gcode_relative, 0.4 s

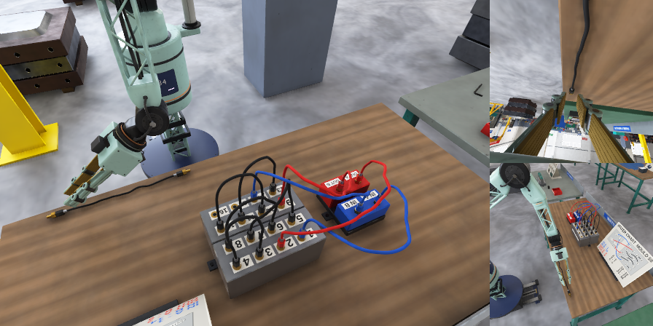R 693 -380 64, -1 -82 -57, 100 -1 0, 30. Base. Camera 1355 -116 721, -63 26 -73, 41 91 -3

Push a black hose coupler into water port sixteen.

G91 G1 X-0.5 Y-7.3 Z-3.9
